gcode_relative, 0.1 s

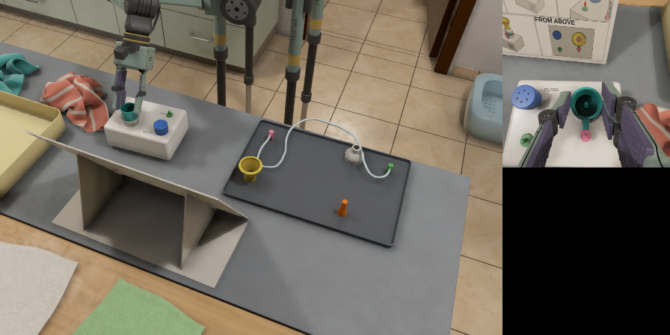R 700 -91 127, 59 7 -81, 13 -99 0, 38. Camera 1402 550 938, -60 -26 -76, -41 91 2

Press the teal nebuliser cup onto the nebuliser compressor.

G91 G1 X0.0 Y0.2 Z-2.8 A0.0 B0.0 C0.0 S29.0
